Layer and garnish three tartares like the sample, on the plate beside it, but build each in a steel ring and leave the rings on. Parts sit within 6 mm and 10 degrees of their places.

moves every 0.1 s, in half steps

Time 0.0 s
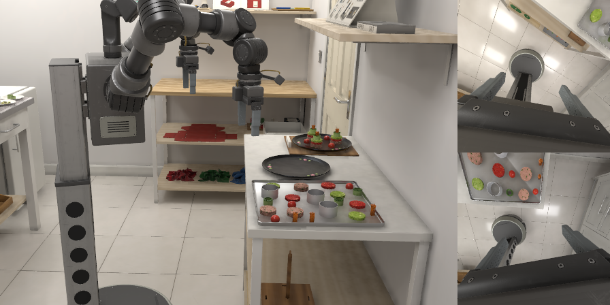C518 R517591579500600500528500404110e460513554 L467583686500600500528500404110e451504748

hold
R500496500 L500496500
R500484500e500486500 L500484500e500486500
R500468500e500468500 L500470500e500468500
R498454502e500454500 L500454502e500454500
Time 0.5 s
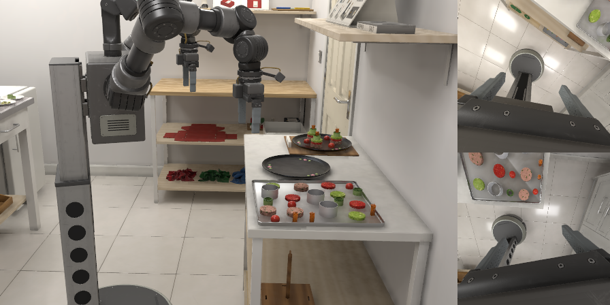C518 R517589579500600500528500404110e460510554 L467581686500600500528500404110e451501748

R498444502e498448504 L498444502e496448500
R498444502e498448504 L498442500e494450499
R500450500e500452502 L500450500e496452500
R500456500e500456500 L500456502e500456500
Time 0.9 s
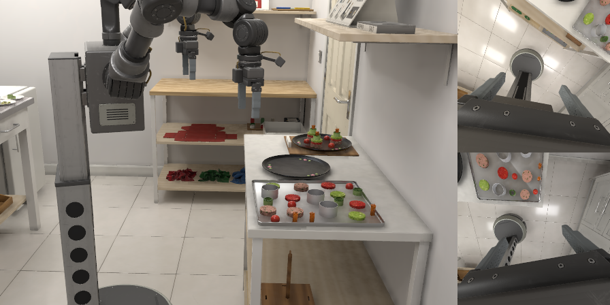C518 R517578579500600500528500404110e460500554 L467570686500600500528500404110e450491747

R502456500e500456500 L500458500e502456500
R500454500e500454500 L500454500e500456500
R500456500e500456498 L500456500e500454500
R498454500e500456498 L500454502e500454500
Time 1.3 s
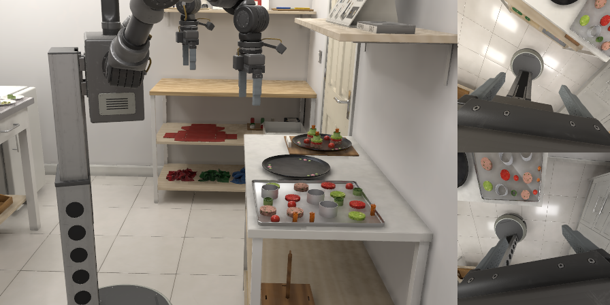C518 R517568579500600500528500404110e460491554 L467560686500600500528500404110e450482747

R500456500e500456498 L498456502e502456500
R500458500e500456498 L500458500e502456500
R500466500e502460496 L500466500e508460501
R500480502e502474496 L500480500e508474501
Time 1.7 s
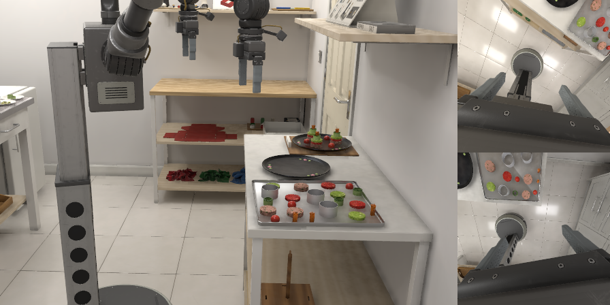C518 R517561579500600500528500404110e460483554 L467553686500600500528500404110e450474748

hold
L500500500
R500498500
hold
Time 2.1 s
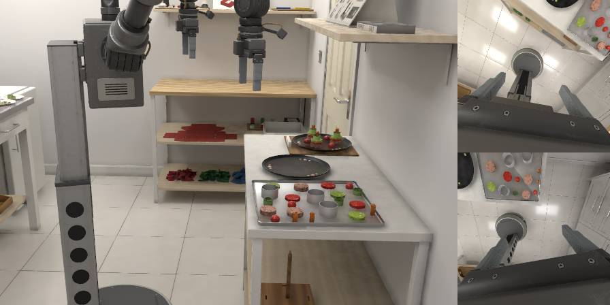C518 R517559579500600500528500404110e460481554 L467552686500600500528500404110e451473748

hold
hold
L500500502500498500500
L504500502498494500500
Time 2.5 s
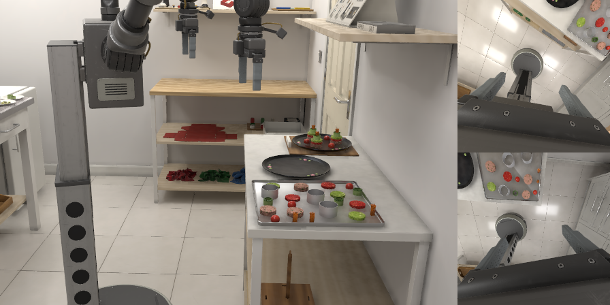C518 R517559579500600500528500404110e460481554 L467552686500600500529500404110e451473748

L505500505498490500500
L507500507496484500500
L511500509494478501500
L513500512492472501500
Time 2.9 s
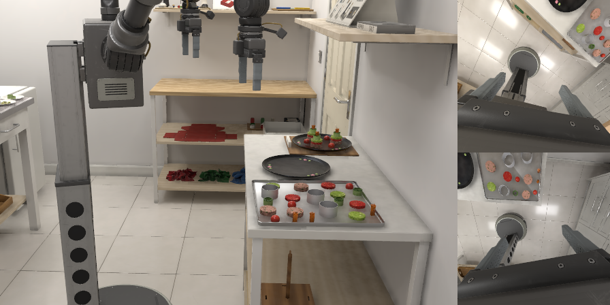C518 R517559579500600500528500404110e460481554 L469552687500600497540497408110e452474750

L516502514492468501500
L520504517490462501500
L522506519490456503500
L523504523487450504500
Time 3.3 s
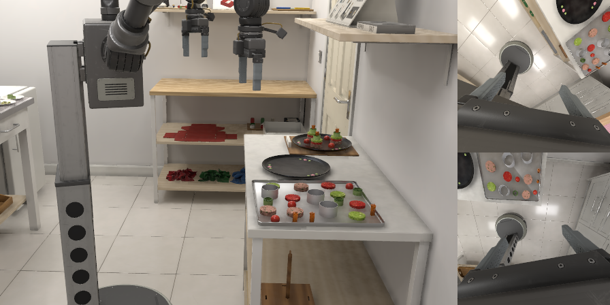C518 R517559579500600500528500404110e460481554 L472552690500600491560493420110e455478757

L525508525487446506500
L529510530487440508500
L530512534487434508500
L532514536485428510500
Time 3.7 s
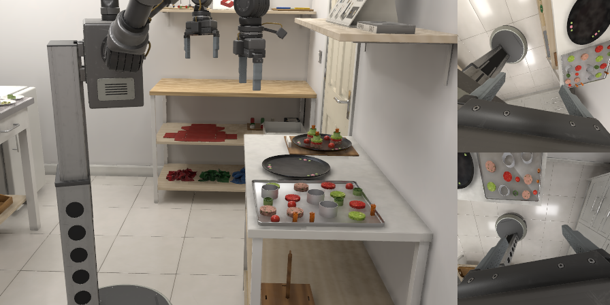C518 R517559579500600500528500404110e460481554 L478554696501598482587491451110e457484768

L533520540484426512500
L535524545484420516500
L532528548484416518500
L532532552483412522500
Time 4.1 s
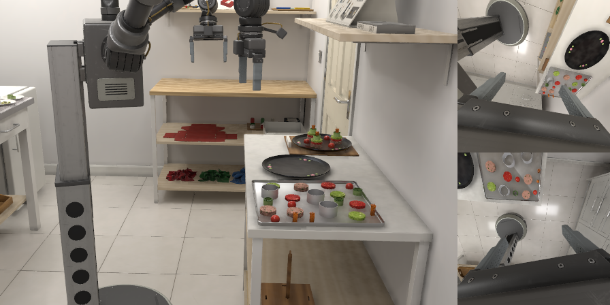C518 R517559579500600500528500404110e460481554 L484559704503596473600498503110e458494781

L531536558483408524500
L531540562483406526500
L528546566482402528500
L524552569484402532500
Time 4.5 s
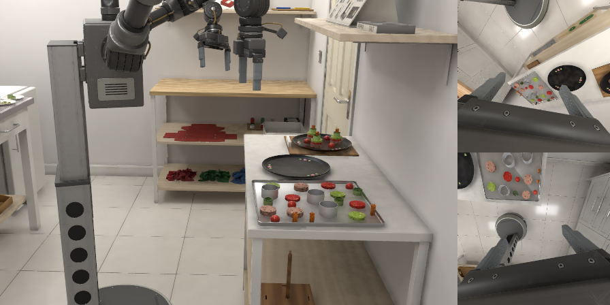C518 R517559579500600500528500404110e460481554 L491568717507593463572521566110e457506795

L519556573484398534500
L515562576483396536500
L510566580483394538500
L504570583485394538500
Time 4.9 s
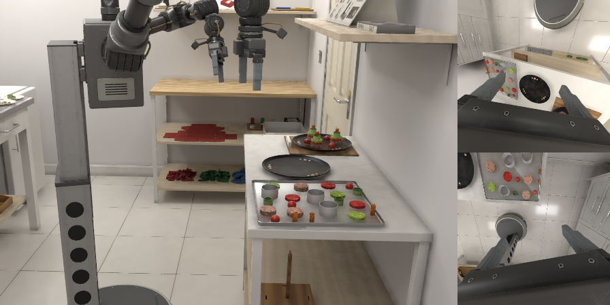C518 R517559579500600500528500404110e460481554 L493578730511591459516539591110e450520809

L497572586485392540500
L489576585487392541500
L483576587487394541500
L475578586487394541500
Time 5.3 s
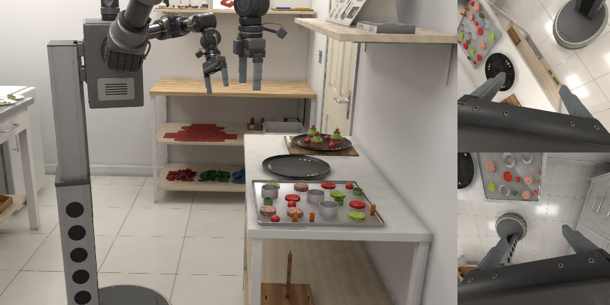C518 R517559579500600500528500404110e460481554 L492593747516590460442541571110e440533820

L469578589487392541500
L461578588489394541500e433560540
L453576585491396539500
L447576584491398537500
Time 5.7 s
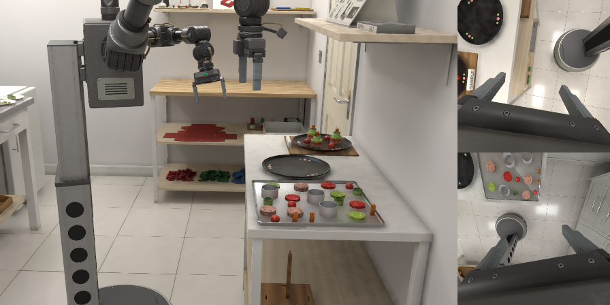C518 R517559579500600500528500404110e460481554 L483610766518592466402519501110e427545828

L441572583494398535500
L438568581494400535500
L432562576496404532500
L428560574498406530500
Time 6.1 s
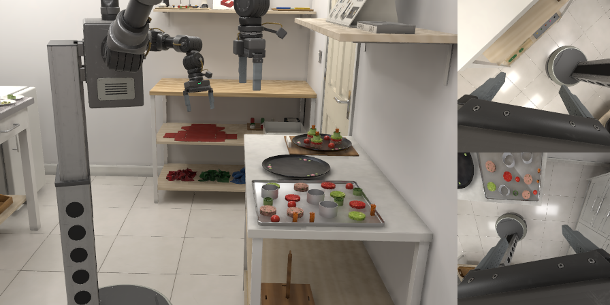C518 R517559579500600500528500404110e460481554 L471623782517595474421497438110e411550833

L427554570501412528500
L425550567501416526500
L426544563501420524500e435512508
L424538559504422521500e435510506
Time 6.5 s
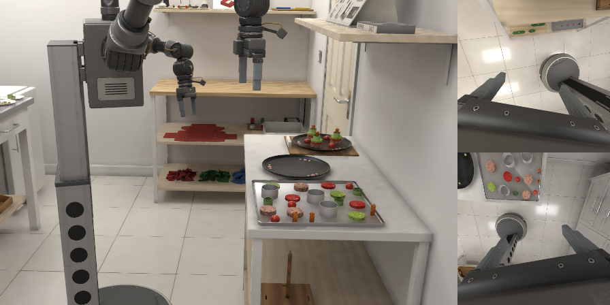C518 R517559579500600500528500404110e460481554 L456633794512598483468487406110e398553835

L427532555506428519500
L429528550506434517500
L432524544506438515500
L437520541506444513500
